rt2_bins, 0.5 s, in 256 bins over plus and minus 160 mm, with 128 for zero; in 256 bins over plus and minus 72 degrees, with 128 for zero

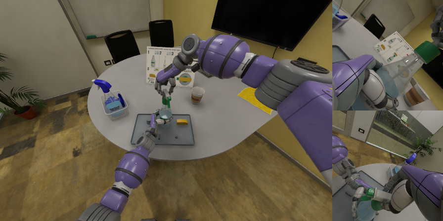R 574 2 249, 0 -2 -100, -3 100 -2, 15, tips 14 30 124, 24 57 125, 7 62 126, -10 40 66. L 578 -7 84, 55 -82 -14, -83 -56 0, 64, tips 16 -10 124, 21 -92 127, 4 -87 125, -13 -89 122. Base. Head 0 48. Camera 154 0 590, 67 0 -74, 0 -100 0

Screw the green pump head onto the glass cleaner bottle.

0 127 128 128 129 128 49 255 129 137 124 127 122 126 128 124 126 128 128 125 128 128 128 128 128 128 125 128 128 128 128 128 128 128 128 128 128 128 128 128 128 128 128 128
